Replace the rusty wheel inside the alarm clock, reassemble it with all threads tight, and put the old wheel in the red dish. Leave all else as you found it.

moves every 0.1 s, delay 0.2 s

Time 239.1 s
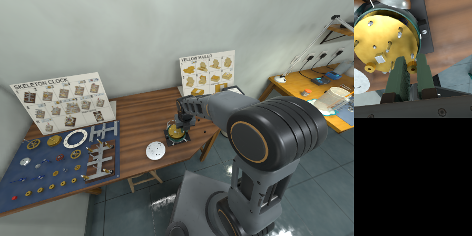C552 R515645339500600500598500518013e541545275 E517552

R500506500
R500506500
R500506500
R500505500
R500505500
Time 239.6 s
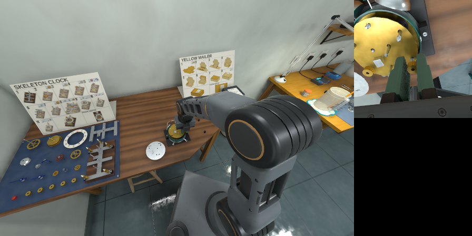C552 R514648339500600500598500518013e540546276 E517552

R500506500
R500506500
R500505500
R500500500
hold
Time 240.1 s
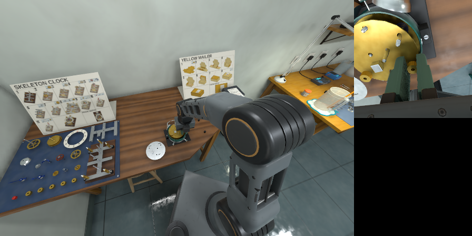C552 R514650339500600500598500518013e540546278 E517552

hold
hold
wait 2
R501500500500525500500
R501500500500550500500
R501500500500561500500
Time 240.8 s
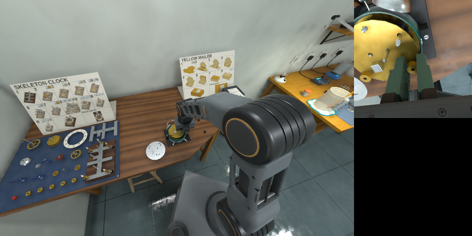C552 R514650339500600500598500518013e540546278 E517552

R501500500500562500500
R501500500499563500500
R501500500499563501500
R501500500500563501500
R501500500500563500500
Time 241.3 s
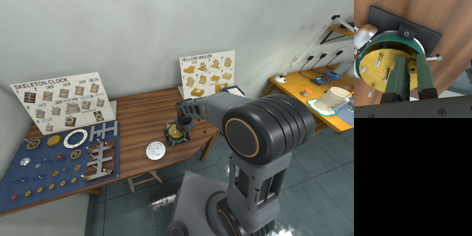C552 R514650339500600500576500434013e540546278 E517552

R501500500500563500500
R501500499500562500500
R501500499499562500500
R501500499499563500500
R501500499500563500500
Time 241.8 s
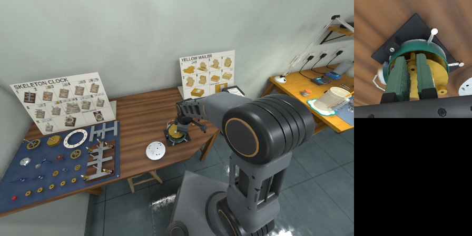C552 R514650339500600500463500407013e540546278 E517552

R501500499500563500500
R501500499499563500500
R501499499499563501500
R501499499500562501500
R501499499500562500500
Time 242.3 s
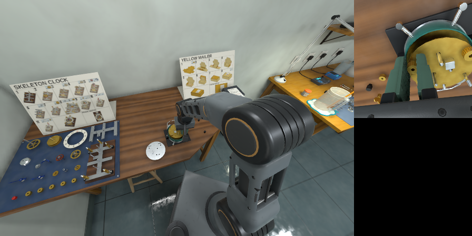C552 R514650339500600500400500494013e540546278 E517552

R501499499499563500500
R500499499499563501500
R500499499500563501500
R500499499500563500500
R500499499500563500500
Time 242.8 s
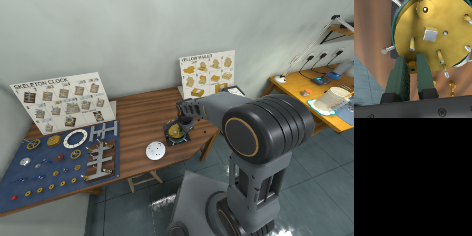C552 R515650339500600500451500587013e540546278 E517552

R500499499500563500500
R500499500500563500500
R500499500500558500510
R500499500500537501507
R500499500500515501500
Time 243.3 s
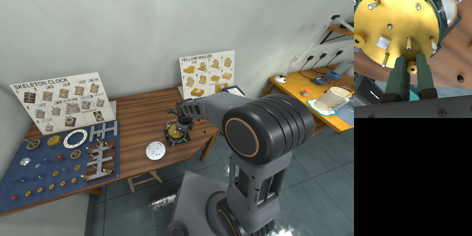C552 R514650339500600500558500581013e540546278 E517552

R500499500500503500500
hold
hold
R500500500500496500500
R500500500500475500500
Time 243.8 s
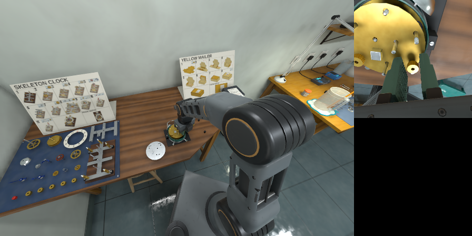C552 R514650339500600500582500558020e540546278 E517552

R500500500500452500500
R501500500500440500500
R501500500500438500500
R500500500500437500500
R500500500500437500500
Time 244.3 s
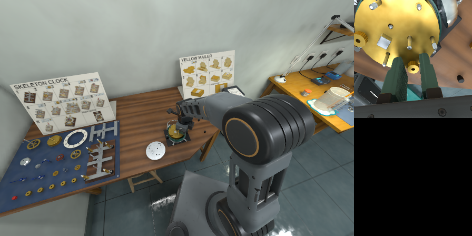C552 R514650339500600500538500592020e540546278 E517552

R500500500500437500500
R500500500501437500500
R500500500501437500500
R500500500500437499500
R500500500500438499500
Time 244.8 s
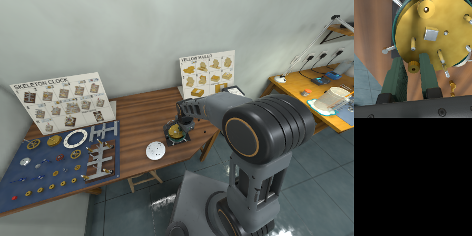C552 R514650339500600500433500574020e540546278 E517552

R500500500500438500500
R500500500500437500500
R500500500500437500500
R500500500500437500500
R501500500500437500500
